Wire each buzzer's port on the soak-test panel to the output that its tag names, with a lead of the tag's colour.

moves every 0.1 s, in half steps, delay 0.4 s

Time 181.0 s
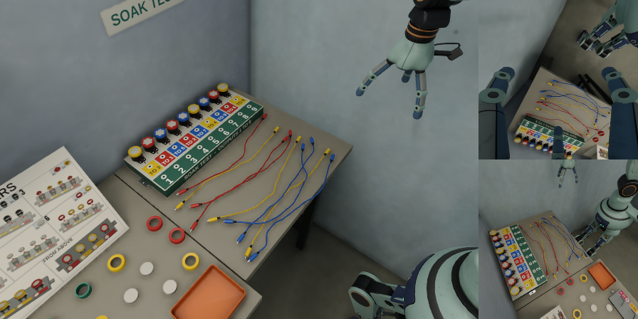C549 R592627404500600499438499422142t500418647i571541647m429541647e603530325

hold
B504499500
B515498499
B529496498
B542495498
B552493497
B557492497
B559492496
B557492497
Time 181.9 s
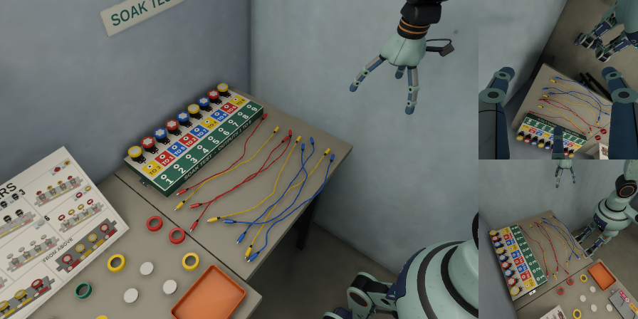C549 R587627410500600500437499422142t500418647i571541647m429541647e599530329

B550493497
B540495498
B527497498
B513498499
hold
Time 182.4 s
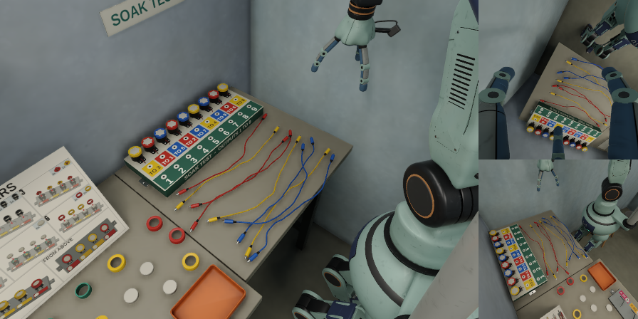C549 R566628434500600499436499423142t500418647i571541647m429541647e578530352

hold
hold
hold
hold
hold
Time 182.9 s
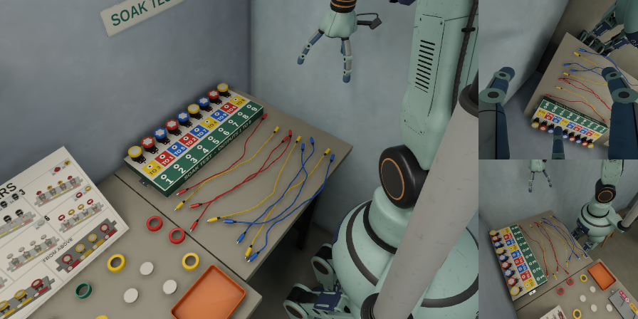C549 R560628441500600499436499423142t500418647i571541647m429541647e569530362

hold
R500502500
R500512500e500512500
R501528498e499530497
R503542497e498544499
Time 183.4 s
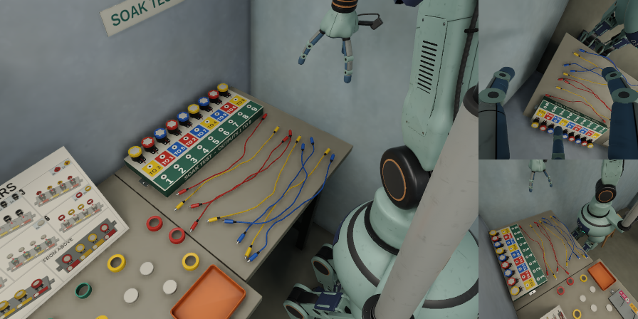C549 R560627441500600499436499423142t500418647i571541647m429541647e569530361

R503550499500500500500e497546501
R499548502e499544502
R497542503e498542499
R497536501e499540497
R500538500e499540497
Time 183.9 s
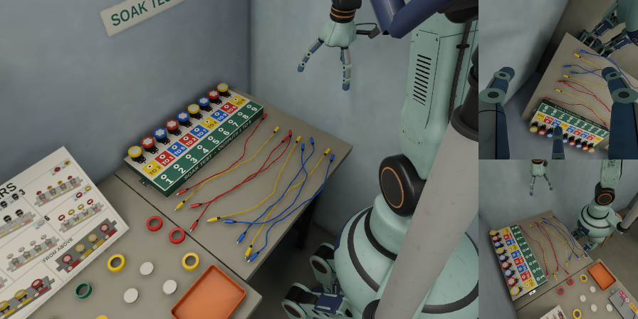C549 R561635440500600499436499423142t500418647i571541647m429541647e569536361

R500540500e498540499
R499538502e498540499
R499530502e498538495
R500520500e498530493
hold
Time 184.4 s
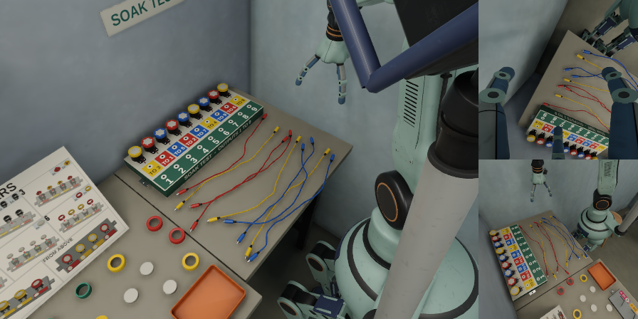C549 R560647441500600499436499423142t500418647i571541647m429541647e569547362

hold
hold
hold
hold
Rt500500499i497499500m503499500
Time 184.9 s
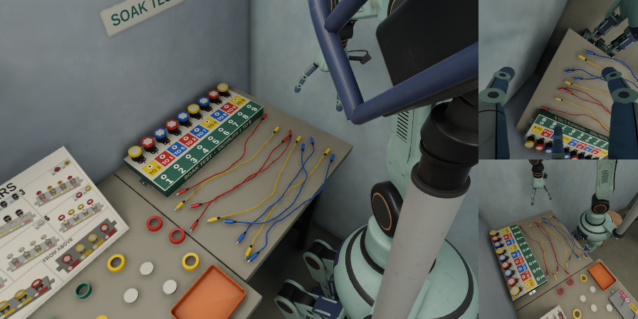C549 R560652441500600499436499423142t500418647i571541647m429541647e568556361

Rt500514504i484491505m516491505
Rt500527507i482489505m518489505
Rt500527506i482489504m518489504
Rt500527504i481489503m519489503
Rt500519501i481489501m519489501
Rt500515500i481489500m519489500
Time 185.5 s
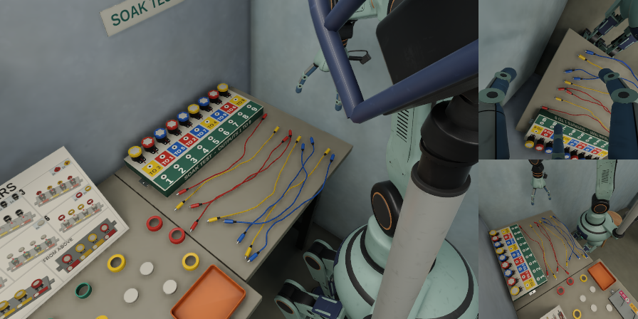C549 R560652441500600499436499423132t500425648i563537649m437537649e568556361

Rt500510498i484491498m516491498
Rt500509497i488493497m512493497
Rt500509496i492495497m508495497
Rt500510495i493496497m507496497
Rt500508496i494497497m506497497
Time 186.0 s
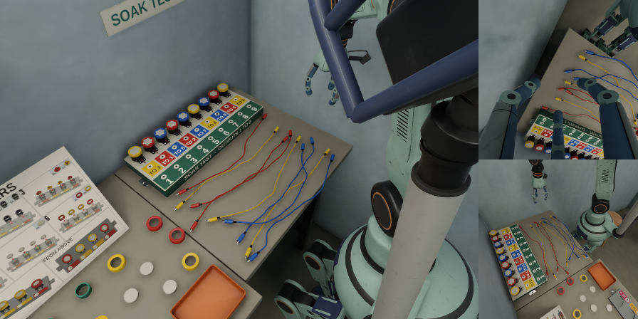C549 R560652441500600499436499423065t500460654i535520652m465520652e568556361

R498502499
R485506501500498500500
R469512504502496501500
R444522508502494501500
R423532509503492499500
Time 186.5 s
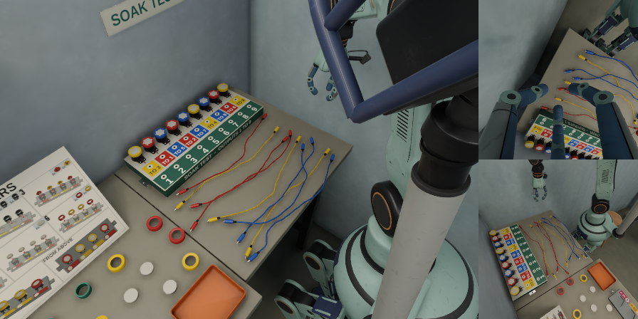C549 R560652441500600499436499423036t500474647i523513648m477513648e568556361

R407540512503492499500
R401542512502492501500
R402546513502494501500
R407552512502494501500
R427562509502494501500
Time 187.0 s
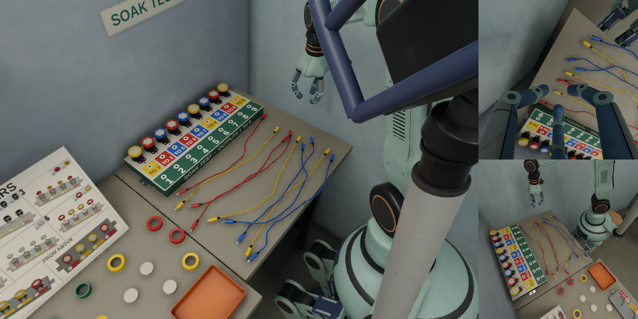C549 R546658443501600501440501420034t500475647i522513647m478513647e566557365

R454570505502494501500
R478558503
R493542502
R500522500
hold
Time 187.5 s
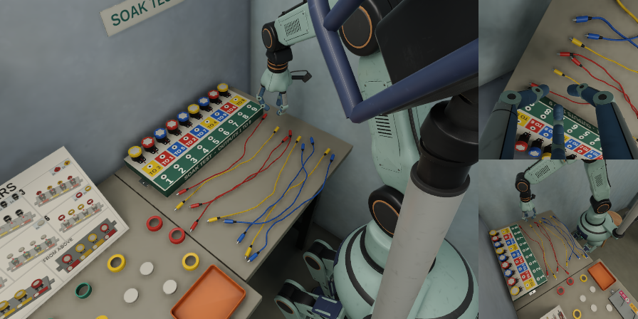C549 R523673446502600502445503416034t500475647i521513647m478513647e556565376

hold
hold
hold
R504508499
R511518499
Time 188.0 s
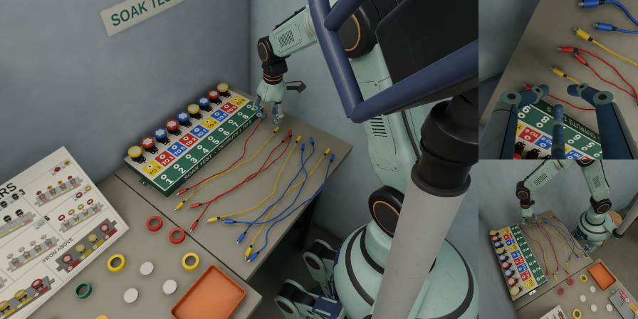C549 R521681446502600502446503416034t500475647i521513647m478513647e552568380

R517532500
R520542498
R515544499499498502500
R511540499
R506526500
R503516499
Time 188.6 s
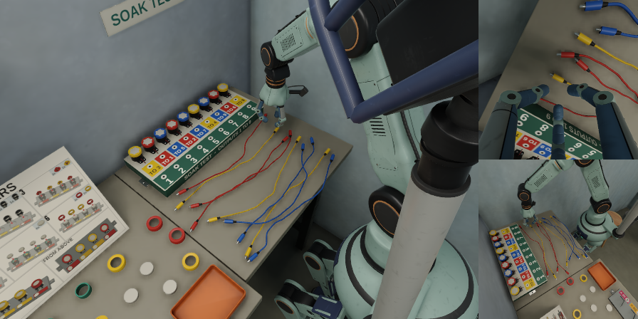C549 R524685446502600502446503416034t500475647i521513647m478513647e552569381

hold
hold
hold
hold
hold
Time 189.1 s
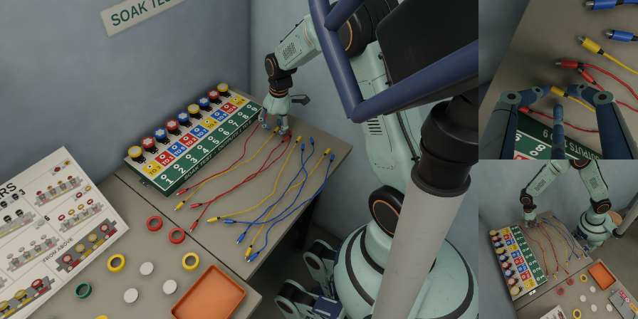C549 R526693446501600502447502415034t500475647i521513647m478513647e552572385

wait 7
R500508500i492495501m508495501
R499516502
R499512502i491495500m509495500
Rt500501499i492496498m507496498
Ri490494497m509495497
Rt500502499i489494496m509495497
Ri490493496m506497498
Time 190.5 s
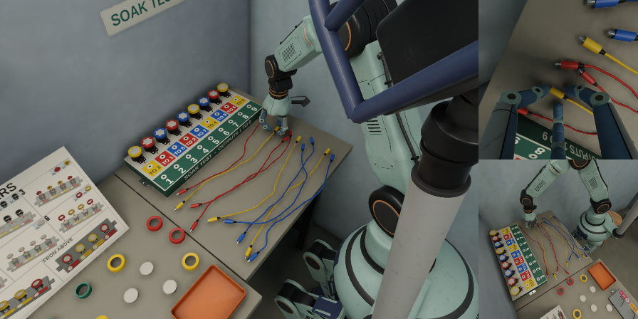C549 R526695446501600502447502415027t500475647i517510648m483510648e551573385

Rm506497498
Rt500503500i491495495m507498497
Rt500505500i492496495m507499496
R500502500503500499500t500506499i494498495m508500495
R501502498506500496500i496499496m508501495
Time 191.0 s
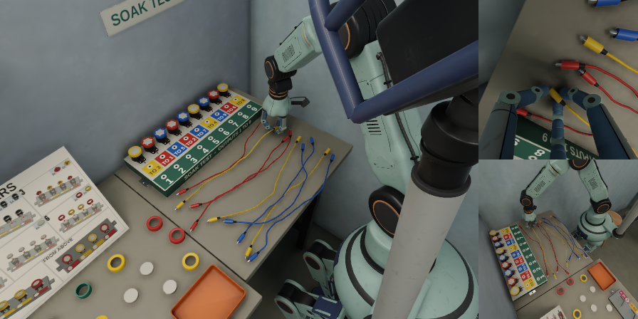C549 R526695446501600502447502415016t500475646i510505647m489505647e551573386

R499502497511500493500
R499500497519502488500
R498498495527502484500
R496496494530500481500t500497500i499499502m498498503
R496496494532500479500t500496499i498498502m498496502
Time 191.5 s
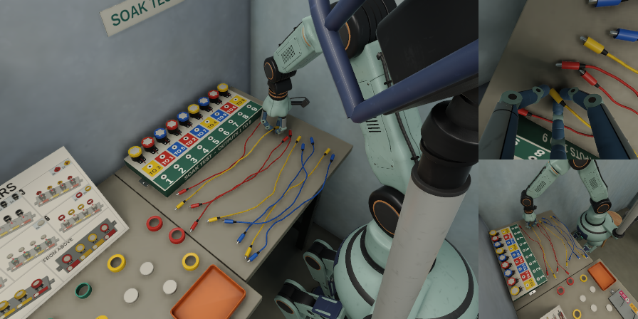C549 R526695446502600504447505416016t500476647i510506646m490506646e551572385

R495498496532500479500t500496499i496497501m499494502
R497500497532500479500i496497500
R497500497532502479500t500501499i496498498m503497499
R495500496534502480500t500505499i497500497m506501498
R496500494534500480500
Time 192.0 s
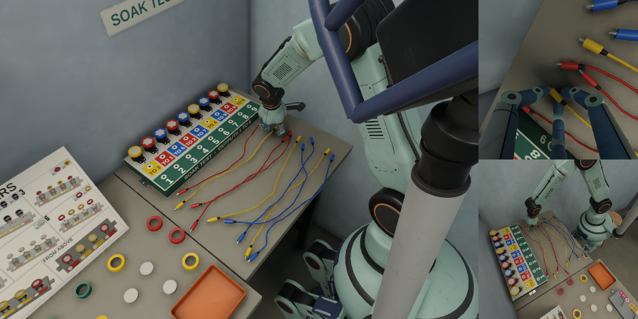C549 R526694445517594528449533420018t500474647i511506647m488506648e547570379

R497500497532500479500
R497500497532500479500
R497502497532500481500t500501501i500500499m501502497
R497502497524500485500t500502502m499504498
R499502497516502491500t500503502i499500499m498505498
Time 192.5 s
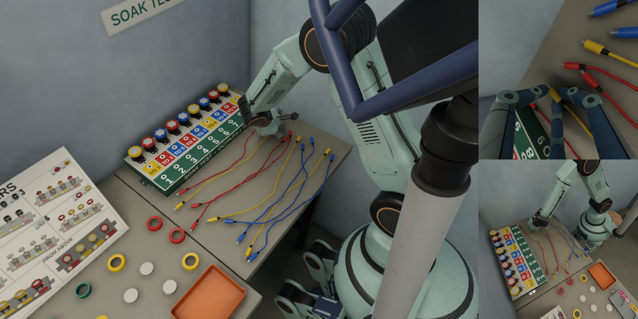C549 R526694445534577554459564435016t500474646i510505647m489504648e539573376

Rt500504501i498500499m499503499
R502500501503500499500t500503499i497499499m501500500
Rt500499499i497499500m501497501
Rt500497497i497498500
Rt500507498i498497501m502497501
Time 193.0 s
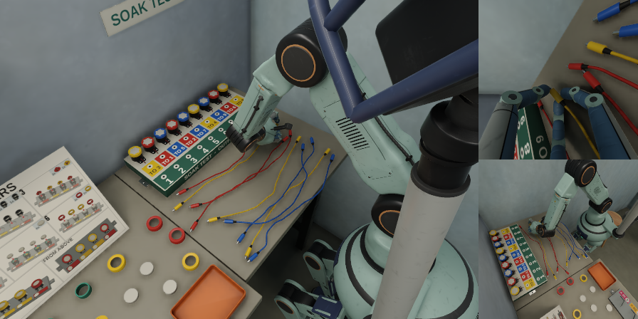C549 R525693444544556570470583453018t500476648i511506646m489508646e529581377

Rt500510499i499497500m503496500
Ri501498500m505496499
Rt500508501i502500499m505496498
Rt500510500i502501498m505497497
Rt500512499i501502498
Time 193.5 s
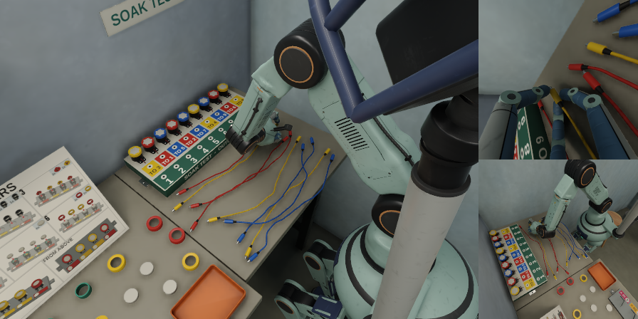C549 R525693444545555571470584454015t500477646i509505647m488507647e529581377

Rt500512497i500503498m503497497
Rt500510494i498502498m501496496
hold
hold
hold
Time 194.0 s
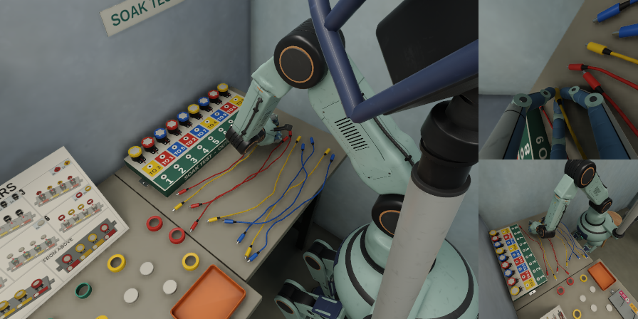C549 R525693444545555571470584454008t500487649i512506646m492507647e529581377

hold
hold
hold
hold
Rt500503498i499496499m502497499
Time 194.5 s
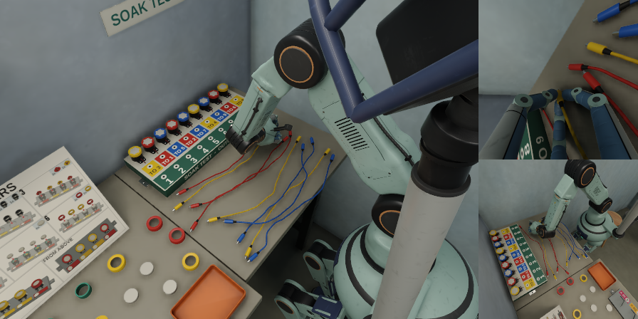C549 R525693444545555571470584454008t500491646i511509645m490508645e529581377

Rt500514492i486489491m514489491
R500498500t500523485i475483481m525483480
Rt500527481i472483477m528481475
Rt500522486i479487484m522485483
R500496500t500519488i482489487m519487486
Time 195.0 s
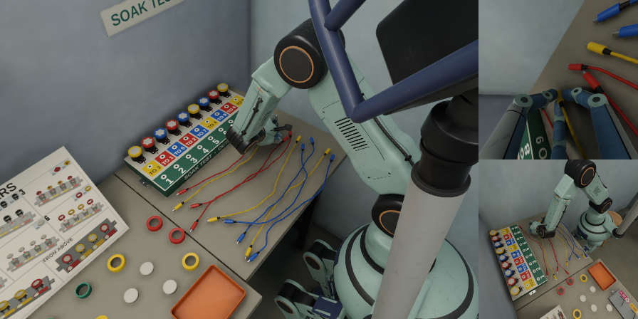C549 R525693444545555571470584454008t500490646i511509645m490508645e529581377

R500490500
R501482498
R501476498
R500472500
R500472500
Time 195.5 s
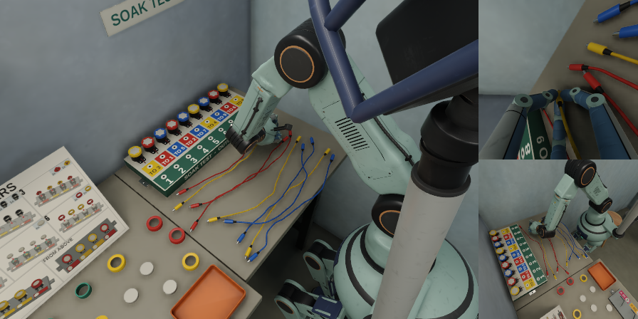C549 R525693444545555571470584454005t500491646i509507644m491507644e529581377

R500476500
R500480500
R500488500
R500494500
Ri481490487m518486486
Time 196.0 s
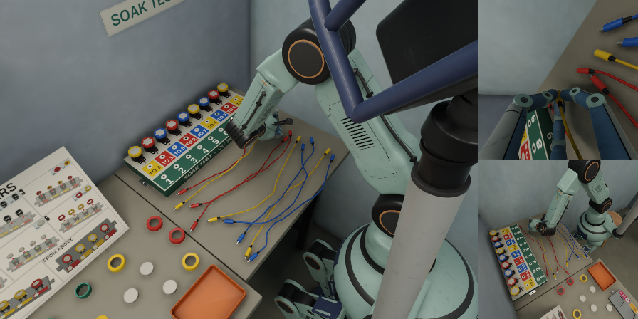C549 R525687444545555571470584454005t500491646i509507644m491507644e533576374

hold
hold
hold
R495492502492500504500
R489486502484502509500
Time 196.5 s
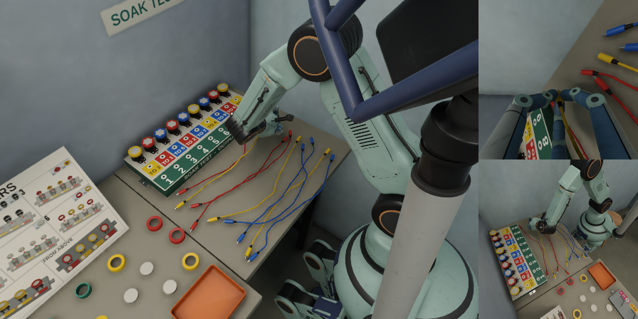C549 R525684444545555571470584454005t500491646i509507644m491507644e534574373

R480476502478504516500
R472468503475504519500
R458458507472504520500
R444452508472504520500
R432452506472502520500i482489488
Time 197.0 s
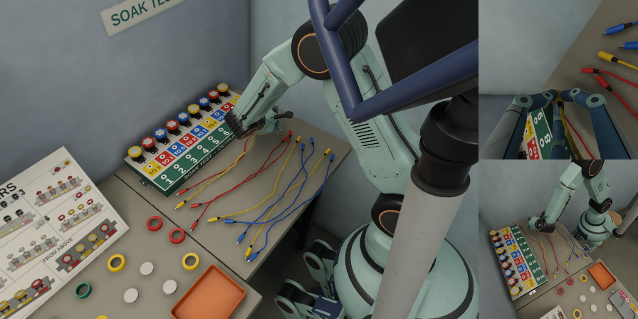C549 R524682444543560567467580450005t500491646i509508644m491506644e536572372

R423454508472502520500
R416460509472504520500t500521487i481488487m521487485
R415472509472504520500t500523485i478486484m523485482
R410484509470502519500t500525482i475484480m526483478
R408492511470502519500t500526482i474484479m527482477
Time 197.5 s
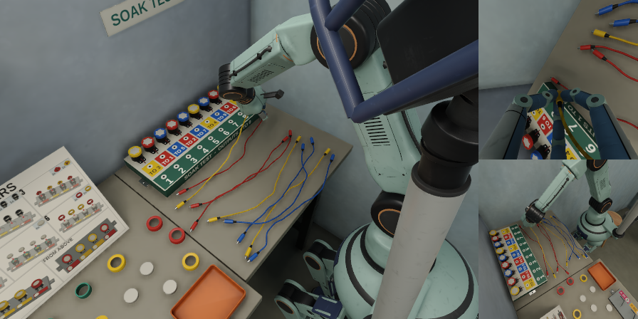C549 R511672445532582548452558434005t500491646i509508644m491506644e543567370

R410500509472504520500m527483477
R412506510471504522500
R422516511471504522500
R436528514474504521500
R462538512475504519500
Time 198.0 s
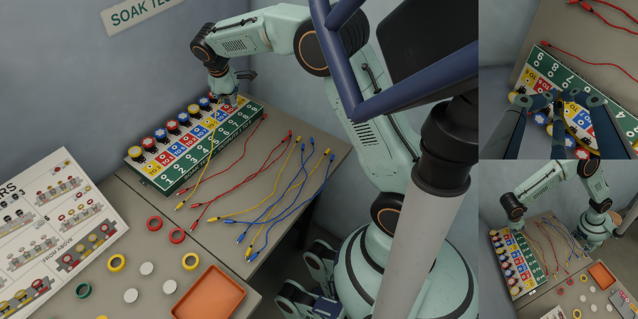C549 R486665447518596523442529424004t500491646i509507644m491506644e536576377

R486542510477502517500
R496536507485502512500
R498524506t500521486i480487485m522486483
Rt500519488i483488488m519488486
R500504500
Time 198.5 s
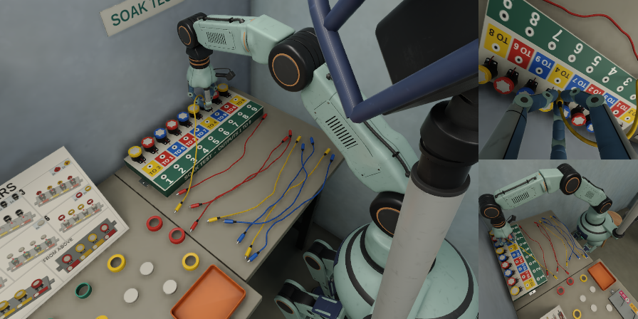C549 R467670449500600497437498423004t500492646i509508644m491506644e528593390

hold
hold
hold
hold
hold
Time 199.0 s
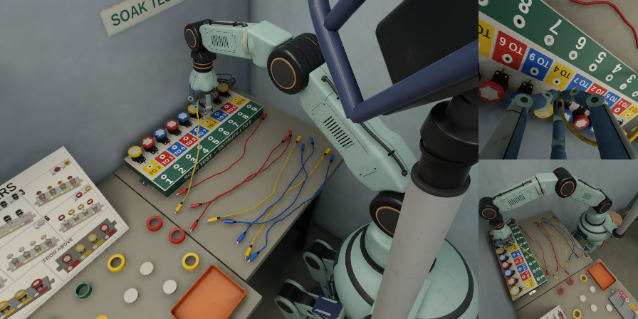C549 R466676450494599491436489424005t500491646i509507644m491506644e528597393

hold
hold
hold
hold
hold
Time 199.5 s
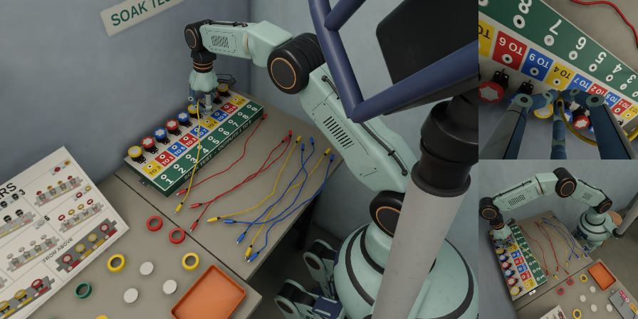C549 R466676450494599491436489424005t500491646i509507644m491506644e528597393

hold
hold
R501506498501500504500
R503512499501500509500
R504520499502500513500
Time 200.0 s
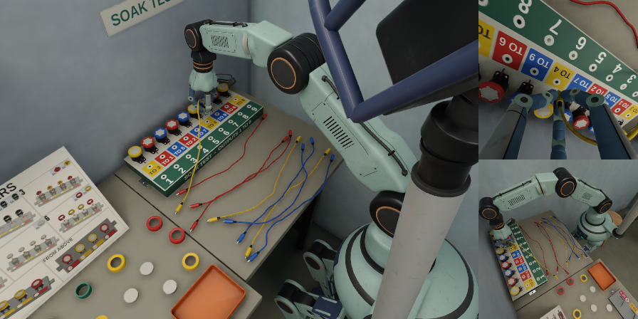C549 R466676450494599491436489424005t500491646i509507644m491506644e528597393

R504524501501500515500
R502524501501500511500
R500522500
R500518500
R500514500
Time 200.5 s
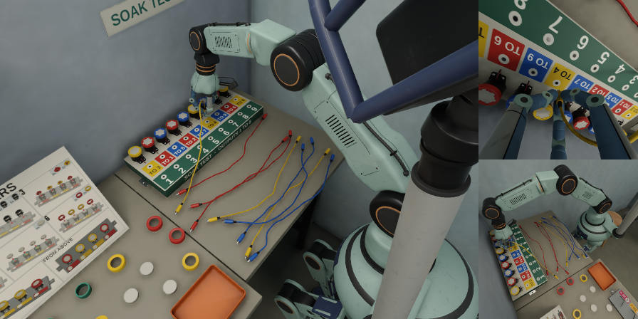C549 R466679450488599492437486424005t500491646i509507644m491506644e530594392

R500510500
R500508500t499521487i482488487m521487485
R500510500500500500500t499523485i479486484m524485482
Rt499525483i476484481m526484479
Rt499526481i475483479m527483477
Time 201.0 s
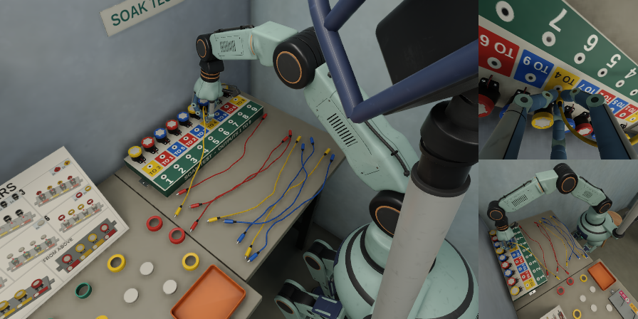C549 R466684450484598492438483424005t500491646i509507644m491506644e530593393

R498508499t499526481
Rt499526481
hold
hold
hold
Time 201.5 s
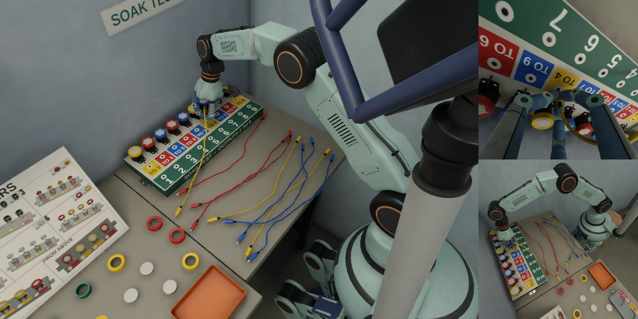C549 R467684450483598492438483424004t500492645i509507644m491506644e531593393

hold
hold
R500502500
R500498500
R498494499
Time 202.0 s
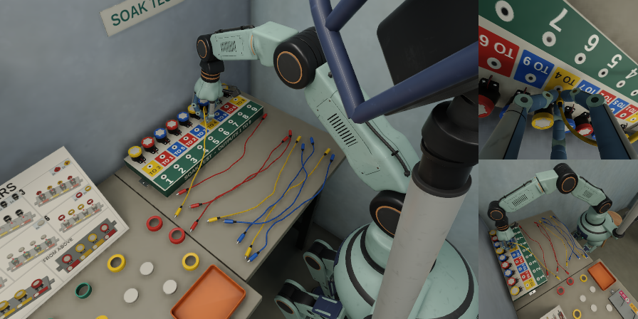C549 R466684450483598492438483424004t500492645i509508644m491507644e531593393

R501490498t499521486i480487486m522486484
R503492499t499519489i483488489m519488487
R504498499t499519488
R504504501t499519488i483488488
R502508501
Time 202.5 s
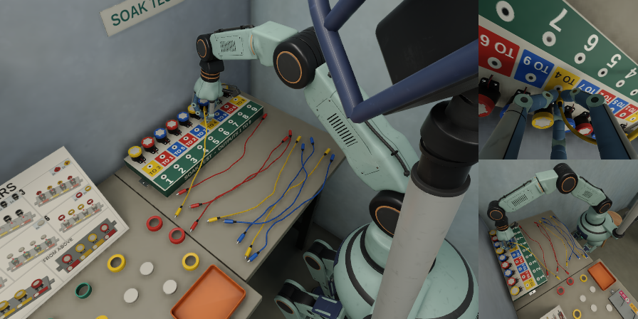C549 R466683450483598492438483424004t500492645i509508644m491506644e531593393

R500510500
R500510500
R500508500
Rt499522486i480487485m522486483
Rt499524483i477485482m525485480
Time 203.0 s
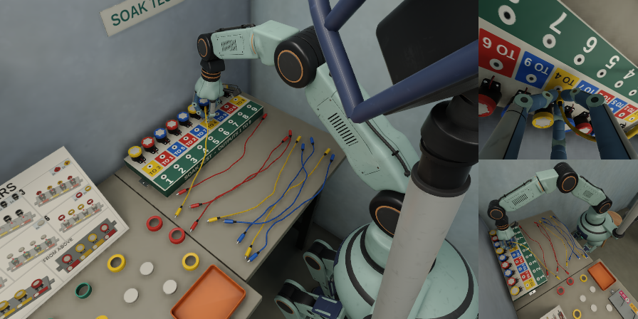C549 R467683450483598492438483424005t500491646i509508644m491507644e531593392

Rt499526481i474483479m528483477
Rt499526481
Rt499526482
R498506499t499526482
R498508499t499526482
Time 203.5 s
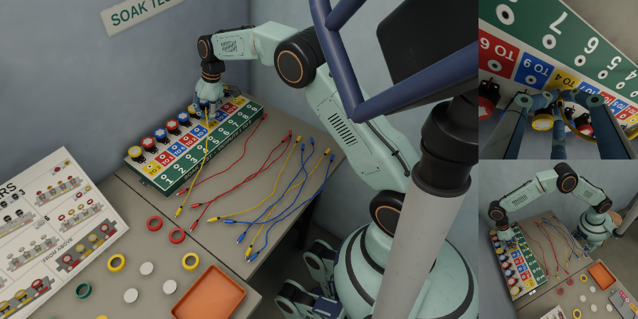C549 R467684450483598492438483424005t500492646i509508644m491507644e531593393

R500512500t499526482
R500516500t499526482
R498520499t499525482
R498522499t499525482
R499522497t499525482
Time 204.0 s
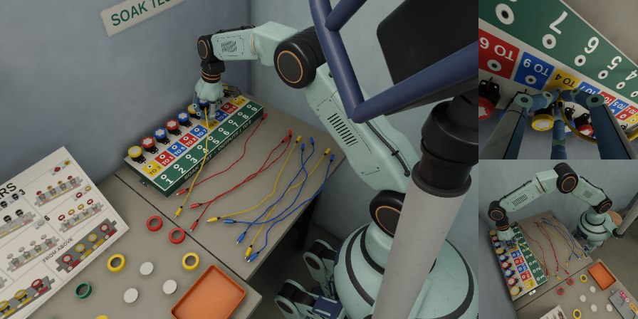C549 R467684450483598492438483424004t500492645i509508644m491507644e531593393

Rt500524483i474482477
hold
hold
R498514499
R499510497
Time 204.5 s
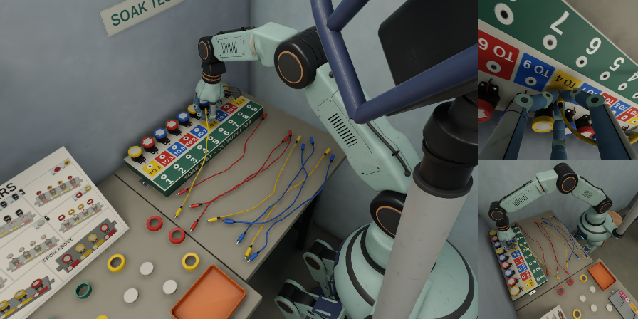C549 R467685450483598492438483424004t500492645i509508644m491507644e531593393

R501504498
R501500498
R501498498
hold
Rt500520487i479486484m522486483
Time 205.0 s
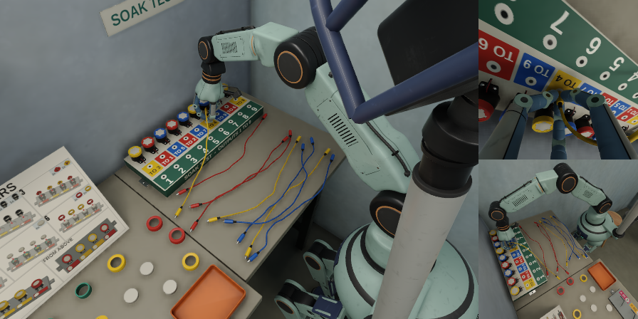C549 R467685450483598492438483424004t500492645i509508643m491507644e531593393

R500500500
Rt500524484i475483480m526484479
R500504500t500520488i480487486m521487485
R500506500t500518489i482488487m519488486
R500508500t500520488i480487485m521487485
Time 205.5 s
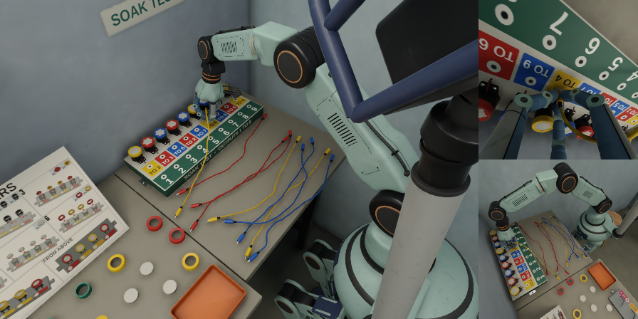C549 R467685450483598492438483424005t500492645i509507644m491506644e531593393

Rt500522486i477485482m524485482
Rt500525483i475483479m526484478
Rt500526482i474483477m528483477
R501504498
R500504500
R501504498
R499502497
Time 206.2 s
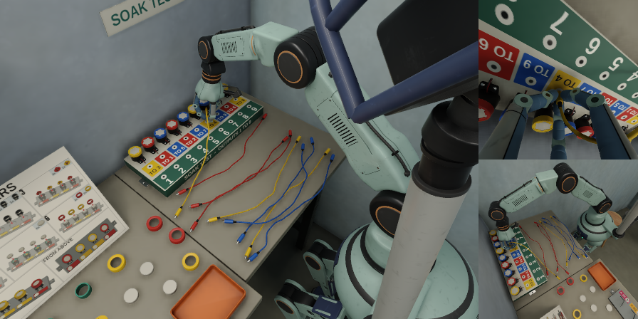C549 R467685450483598492438483424004t500492645i509507644m491506644e531593393

hold
R498500499
hold
R496504499
R496506499
